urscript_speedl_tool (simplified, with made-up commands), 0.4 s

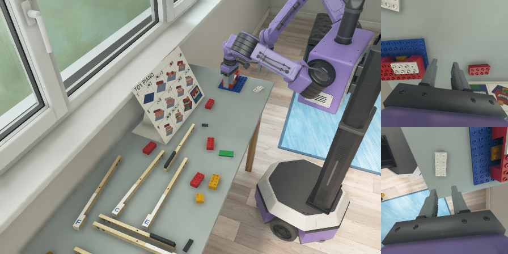R 391 944 1523, 1 100 0, -88 0 48, 33. L 191 948 1418, 0 100 1, -61 1 -79, 33. Base. Camera 1763, -1 66 75, 100 1 0

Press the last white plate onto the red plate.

right: speedl(in_tool([0.074, -0.008, 0.062, 0.00, 0.00, 0.32]), a=5)
right: rq_move(165)
left: speedl(in_tool([0.114, 0.251, 0.002, -0.01, 0.00, 0.64]), a=5)
left: rq_move(164)
set_base([0.000, 0.000, 0.000])
